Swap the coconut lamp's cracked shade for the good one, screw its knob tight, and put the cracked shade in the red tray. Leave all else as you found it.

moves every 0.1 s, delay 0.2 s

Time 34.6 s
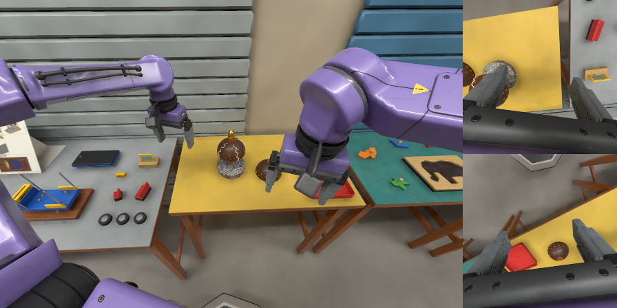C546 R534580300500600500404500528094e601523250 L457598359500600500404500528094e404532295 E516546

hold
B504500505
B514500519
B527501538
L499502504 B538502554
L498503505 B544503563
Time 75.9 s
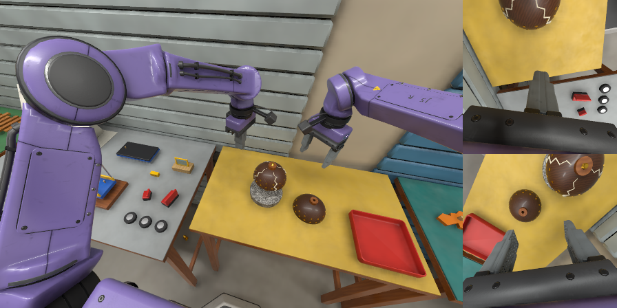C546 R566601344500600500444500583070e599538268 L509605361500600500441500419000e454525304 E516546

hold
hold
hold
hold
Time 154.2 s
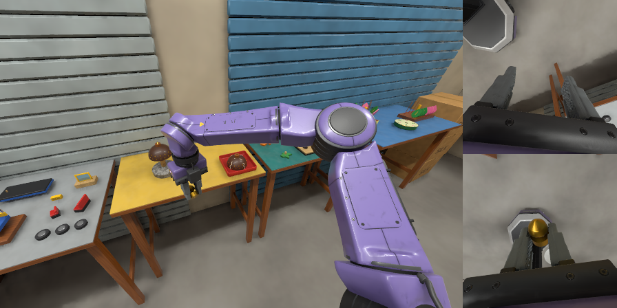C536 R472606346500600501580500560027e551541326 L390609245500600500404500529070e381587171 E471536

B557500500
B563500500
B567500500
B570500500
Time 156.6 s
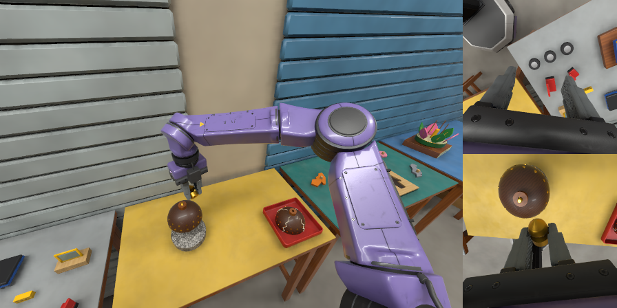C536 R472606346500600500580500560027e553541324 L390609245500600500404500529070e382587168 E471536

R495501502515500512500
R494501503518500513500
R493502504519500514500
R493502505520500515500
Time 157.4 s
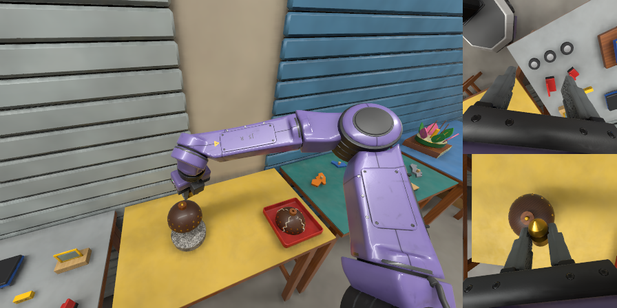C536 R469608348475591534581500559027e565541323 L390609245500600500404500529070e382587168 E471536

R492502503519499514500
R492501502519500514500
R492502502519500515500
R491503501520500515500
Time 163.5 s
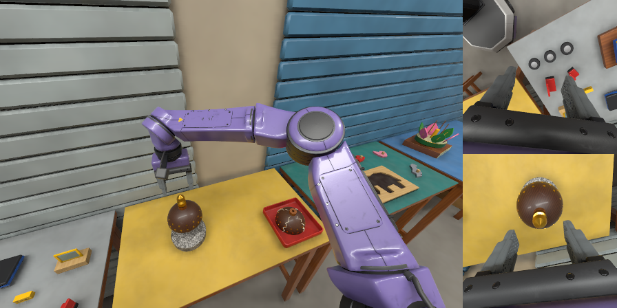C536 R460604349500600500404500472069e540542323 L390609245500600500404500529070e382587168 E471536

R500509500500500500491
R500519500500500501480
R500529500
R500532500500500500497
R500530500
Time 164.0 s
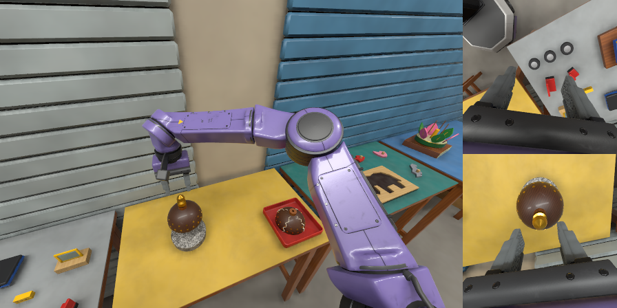C536 R460608349500600500404500472049e540544325 L390609245500600500404500529070e382587168 E471536

R500525500
R500519500e499505502
R500515500
hold
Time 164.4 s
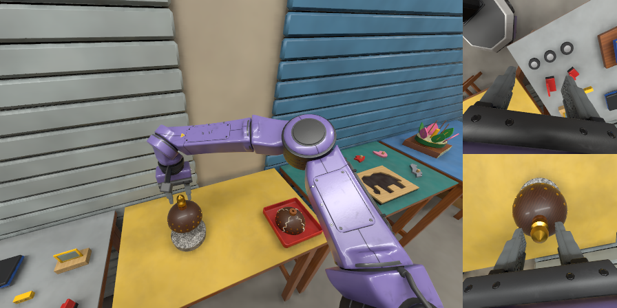C536 R460618349500600500404500472046e539548326 L390609245500600500404500529070e382587168 E471536

hold
R500501500
R501500500500500501471
hold
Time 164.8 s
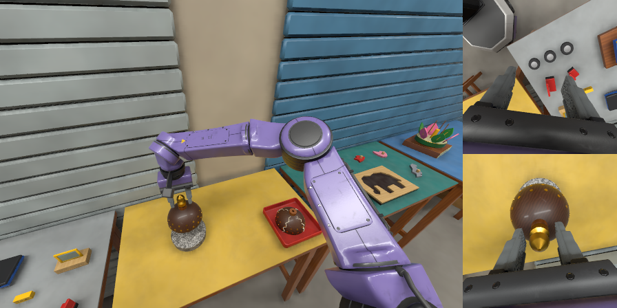C536 R460621349500600500404500472046e539548326 L390609245500600500404500529070e382587168 E471536

hold
R500500500
hold
hold
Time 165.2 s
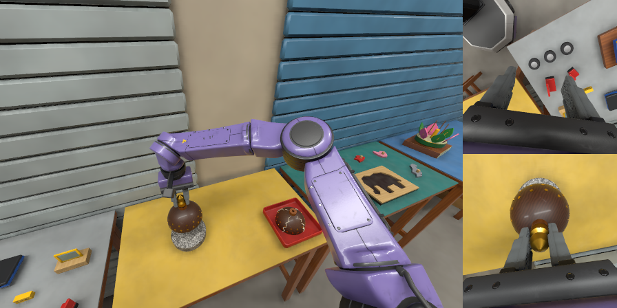C536 R460621349500600500404500472027e539548327 L390609245500600500404500529070e382587168 E471536

R500501500
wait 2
R500501500500520500500
R500501500500540500500
R500501500500559500500
R500501500500567500500
R500501500500570500500
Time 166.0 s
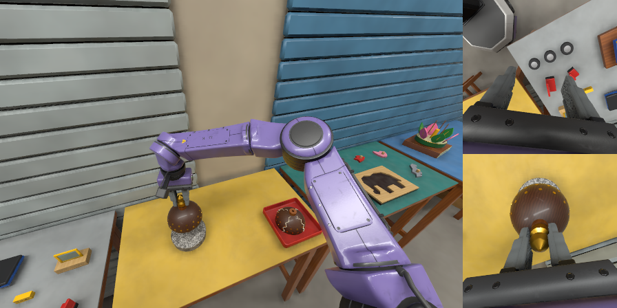C536 R460621349500600500400500507027e539548326 L390609245500600500404500529070e382587168 E471536

R500501500500571500500
R500501500500571500500
R500501500500571500500e498496497
R500501500500571500500
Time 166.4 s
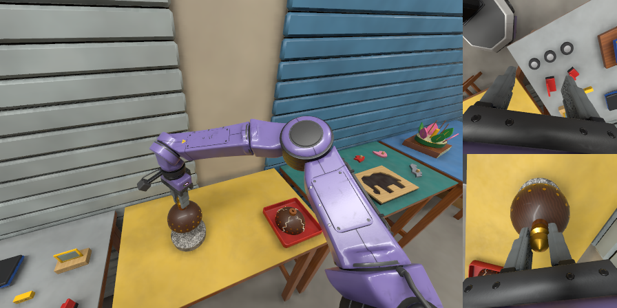C536 R460621349500600500437500578027e539548326 L390609245500600500404500529070e382587168 E471536

R499501500500572500500
R499501500500572500500
R499501500500572500500
R499501501500571501500
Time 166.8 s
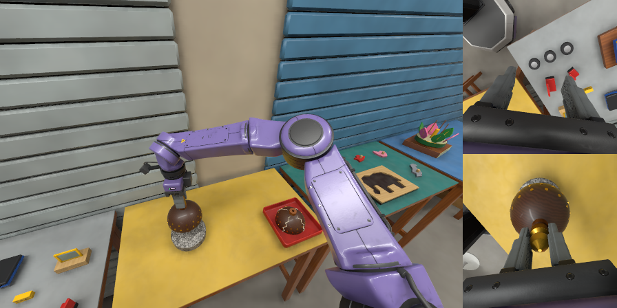C536 R460621349500600500515500599027e538546325 L390609245500600500404500529070e382587168 E471536

R499501501500571501500
R500501501500571501500e498494497
R500501501500572500500
R500501501500572500500
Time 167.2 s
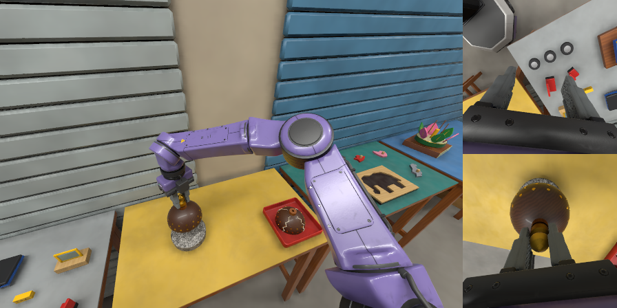C536 R460621349500600500583500556027e538546325 L390609245500600500404500529070e382587168 E471536

R500501501500572500500
R500501501500571501500
R500501501500571501500
R500501501500572501500
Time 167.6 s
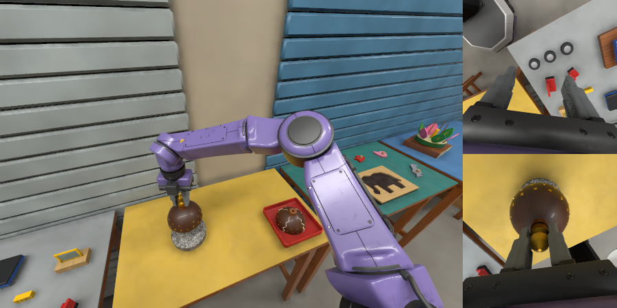C536 R460621349500600500599500487027e537544324 L390609245500600500404500529070e382587168 E471536

R500501501500572500500
R500501501500572500500
R500501501500571500500
R500501501500568500500
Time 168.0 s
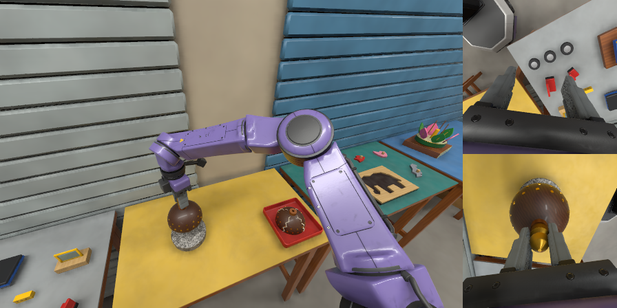C536 R460621349500600500548500412027e536543323 L390609245500600500404500529070e382587168 E471536

R500501501500562501500e497493495
R500501501500543501500
hold
R500501500500508500500
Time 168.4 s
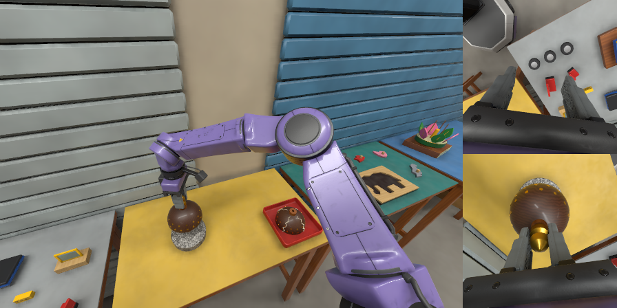C536 R460621349500600500484500401027e536542322 L390609245500600500404500529070e382587168 E471536

hold
hold
hold
R500501500500499500513
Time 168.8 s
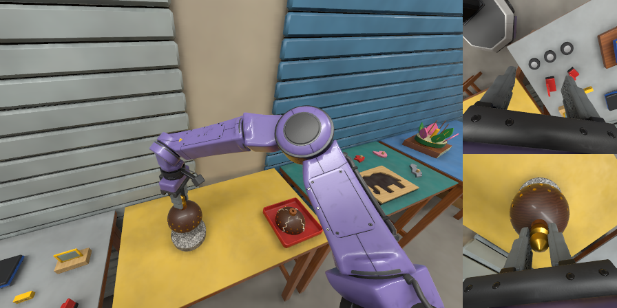C536 R460621349500600500472500404027e535541321 L390609245500600500404500529070e382587168 E471536

hold
hold
R501500500500500500500
R501500500500490500500
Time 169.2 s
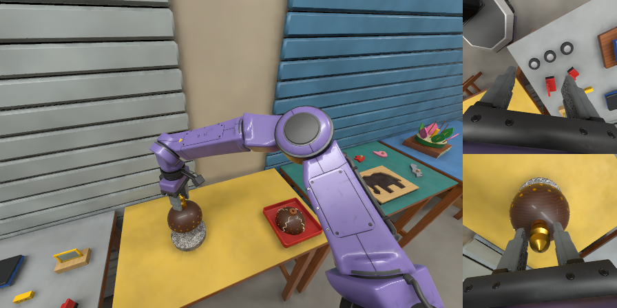C536 R460621349500600500473500404040e535541321 L390609245500600500404500529070e382587168 E471536

R501499500500471500500
R500500500500451500500
R500500500500438500500
R500500500500432500500
R500499500501430500500
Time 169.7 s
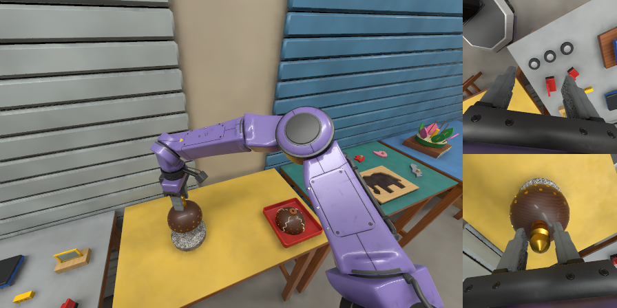C536 R460621349500600500508500400040e536542322 L390609245500600500404500529070e382587168 E471536

R500499500501429500500
R500500500501428500500
R500500500500428500500
R500500500500428500500
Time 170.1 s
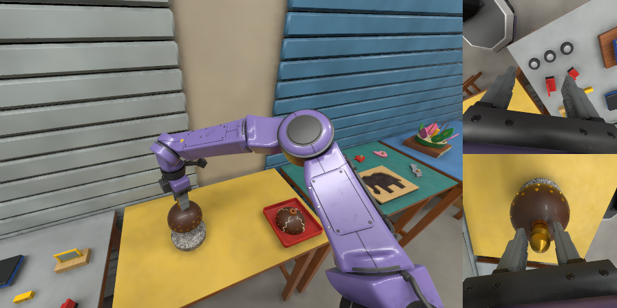C536 R460621349500600500578500437040e537544324 L390609245500600500404500529070e382587168 E471536

R500500501500429500500
R500499500500429500500
R500499500500429500500
R500500500501429500500e500500500
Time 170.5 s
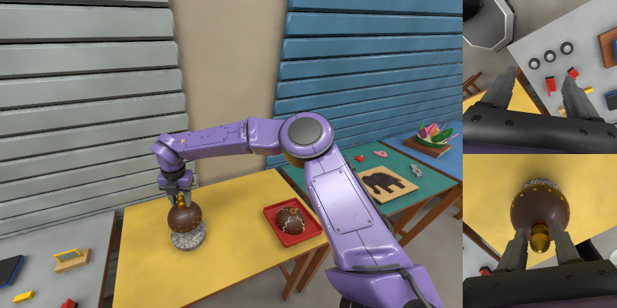C536 R460621349500600500600501505040e538545325 L390609245500600500404500529070e382587168 E471536

R500500500501428500500
R500500500500428500500
R500500499500428500500
R500500500500429500500
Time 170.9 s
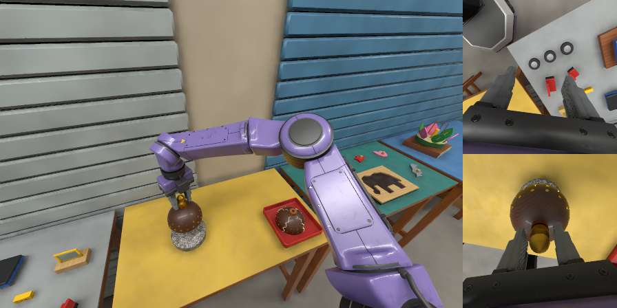C536 R460621349500600500556500583040e538546325 L390609245500600500404500529070e382587168 E471536

R500500500500429500500
R500500500500429500500
R500499500500429500500
R500499500500428500500
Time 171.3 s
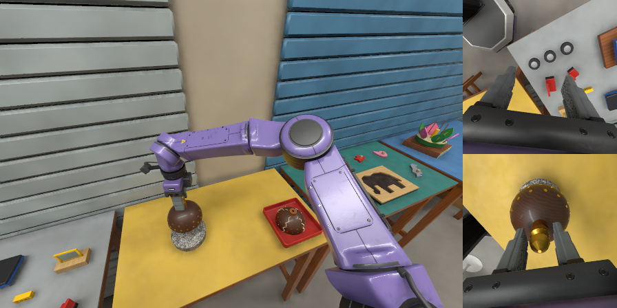C536 R460621349500600500487500599040e539547326 L390609245500600500404500529070e382587168 E471536

R501500500500428500500
R500500500500428500500
R500500500500431500500
R500500500501434500500
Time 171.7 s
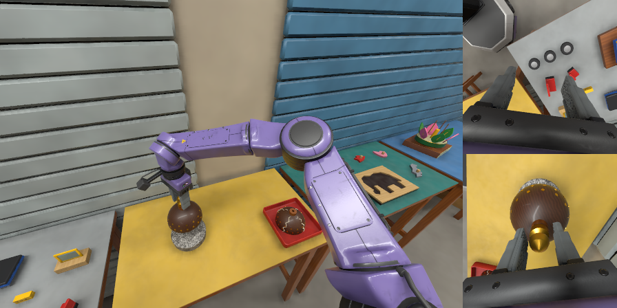C536 R460621349500600500412500548040e539548327 L390609245500600500404500529070e382587168 E471536

R500500500501447500500
R500500500500467500500
hold
hold
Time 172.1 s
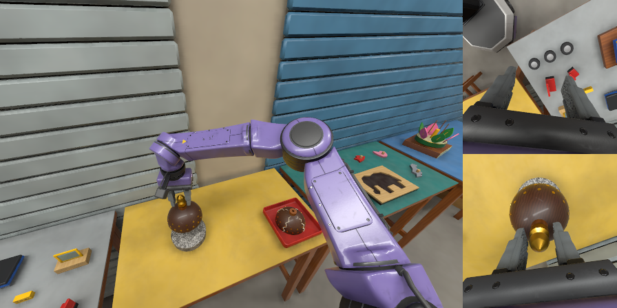C536 R460621349499600500402499479040e539549327 L390609245500600500404500529070e382587168 E471536

R500500500500500500477
hold
hold
R500500499
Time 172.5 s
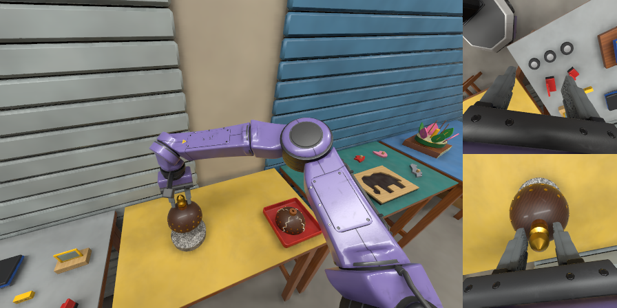C536 R460621349500600500404500472027e539549327 L390609245500600500404500529070e382587168 E471536

R500500499500511500500
R500500499500529500500e498496498
R500500499500549500500
R500500499500562500500
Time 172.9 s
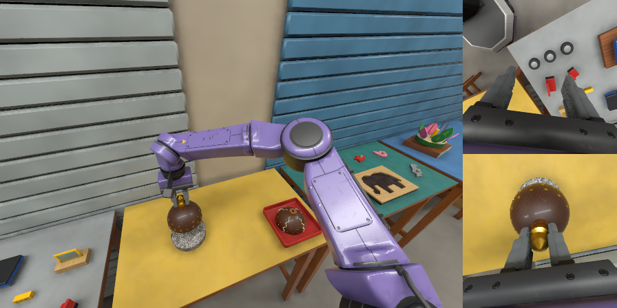C536 R460621349499600500402499478027e539549327 L390609245500600500404500529070e382587168 E471536

R500500499500568500500
R500500499500570500500
R499500499500571500500
R499500499500571500500
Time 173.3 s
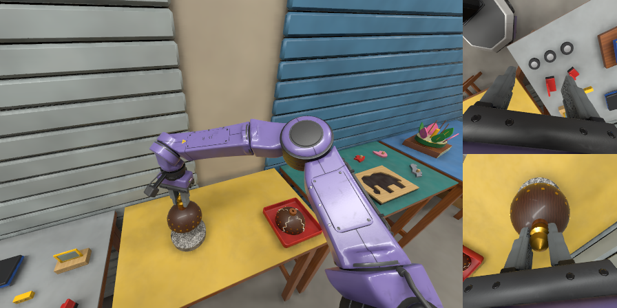C536 R460621349500600500411500546027e539548326 L390609245500600500404500529070e382587168 E471536

R499500500500572500500
R499500500500572500500
R499500500500572501500e498496498
R499500500500571501500
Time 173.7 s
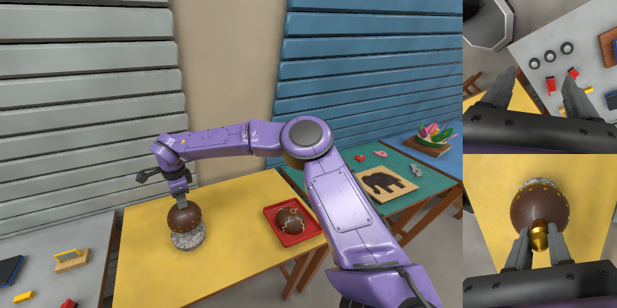C536 R460621349500600500473500596027e538547326 L390609245500600500404500529070e382587168 E471536

R499500500500571501500
R499500501500572501500
R499500501500572501500
R499500501500572501500
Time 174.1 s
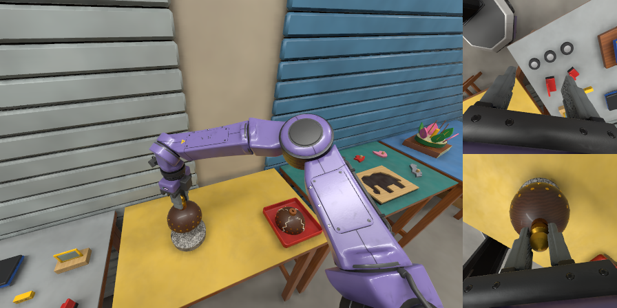C536 R460621349500600500553500585027e538546325 L390609245500600500404500529070e382587168 E471536

R499500501500571501500e497495497
R499500501500571501500
R499500501500571501500
R499500501500572501500
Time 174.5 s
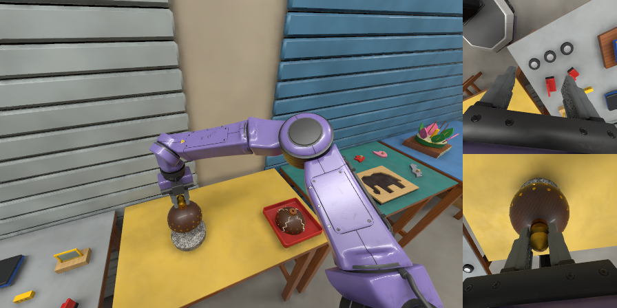C536 R460621349500600500596500528027e538545325 L390609245500600500404500529070e382587168 E471536

R500500501500572501500
R500500501500572501500
R500500501500571501500
R500500501500571500500e497494495
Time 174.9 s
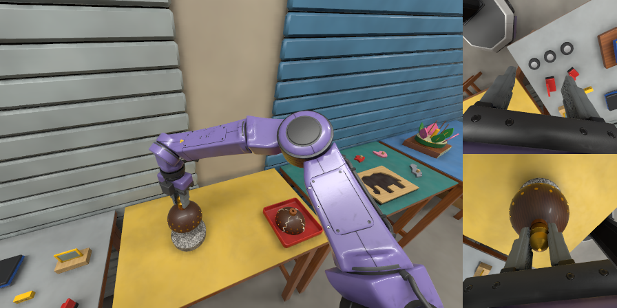C536 R460621349500600500579500439027e537544324 L390609245500600500404500529070e382587168 E471536

R500500501500570500500
R500500501500567500500
R501500501500553500500
R501500500500532500500
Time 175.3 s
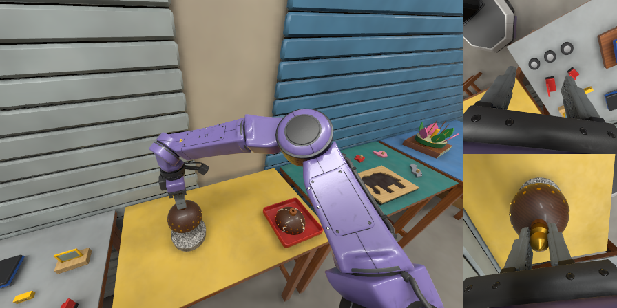C536 R460621349500600500510500400027e536542322 L390609245500600500404500529070e382587168 E471536

hold
hold
R501500500500501500500
hold
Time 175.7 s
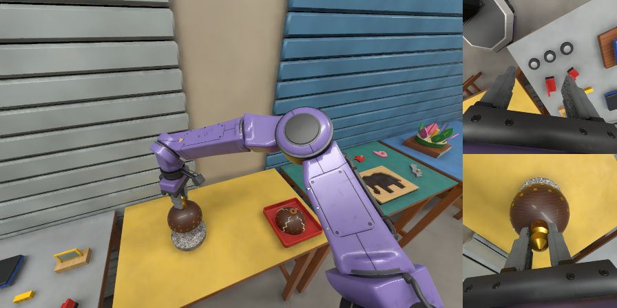C536 R460621349500600500473500404027e536541322 L390609245500600500404500529070e382587168 E471536

hold
R501500500500500500513
hold
hold
hold
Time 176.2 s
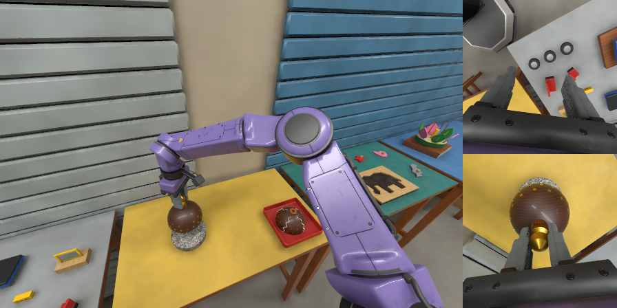C536 R460621349500600500472500404040e536541322 L390609245500600500404500529070e382587168 E471536

R499500500500497500500
R499500500500480500500
R500500500500461500500
R500500500500443500500
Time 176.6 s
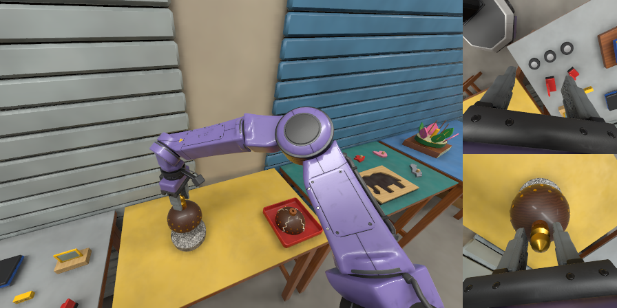C536 R460621349500600500474500403040e535542322 L390609245500600500404500529070e382587168 E471536

R501500500500435500500
R500500500500430500500
R500500500501429500500
R500500500501429500500
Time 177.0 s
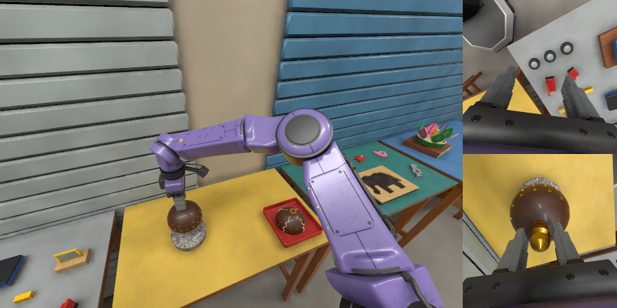C536 R460621349500600500536500407040e536543323 L390609245500600500404500529070e382587168 E471536

R500500500500429500500
R500500500500429500500e501502501
R500500500500428500500
R500499500500428500500
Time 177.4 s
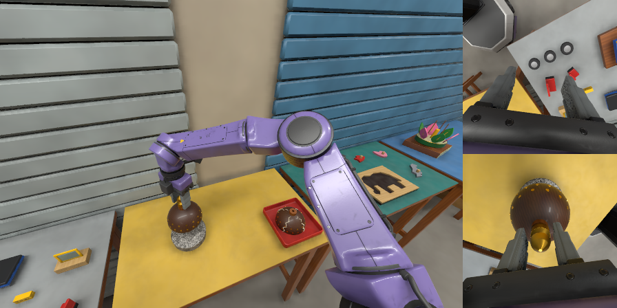C536 R460621349500600500593500464040e537545324 L390609245500600500404500529070e382587168 E471536

R500499500500428500500
R500499500500429500500
R501500500500429500500
R500500500500429500500
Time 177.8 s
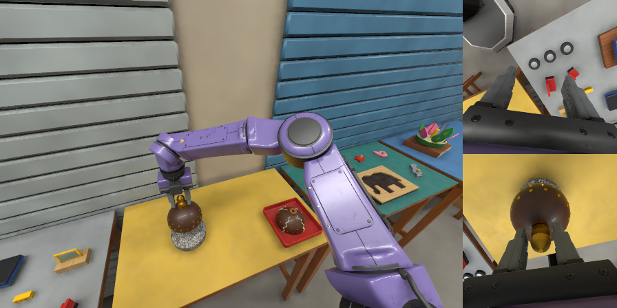C536 R460621349500600500589500545040e538546325 L390609245500600500404500529070e382587168 E471536

R500500500500428500500
R500500500500428500500
R500500500500429500500
R500500500500429500500
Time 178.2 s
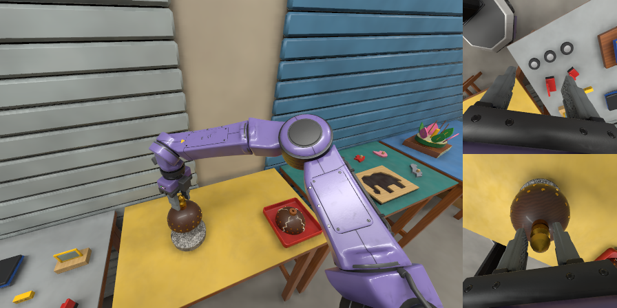C536 R460621349500600500527500596040e538547326 L390609245500600500404500529070e382587168 E471536

R500500500500429500500
R500500500500428500500e501499500
R500500500500428500500
R500500500500429500500
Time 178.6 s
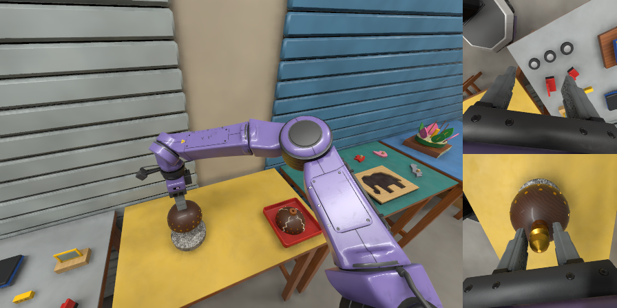C536 R460621349500600500457500590040e539548326 L390609245500600500404500529070e382587168 E471536

R501500500500429500500
R501500500500432500500
R500500500500438500500
R500500500500457500500
